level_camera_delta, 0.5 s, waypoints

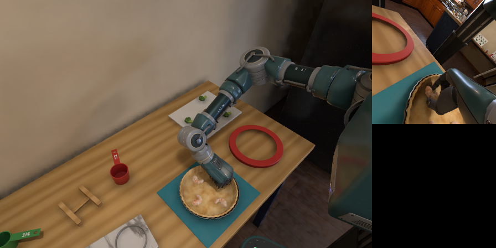R 120 757 454, 1 100 0, 90 -1 -44, 11, tips 16 28 124, 16 65 125, 6 44 65, -10 40 58, -21 40 52. Base. Camera 1603, 0 72 70, 100 0 0

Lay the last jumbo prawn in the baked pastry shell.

R501494500500500500489t500511498i501490497m500501498r499501498l500501499
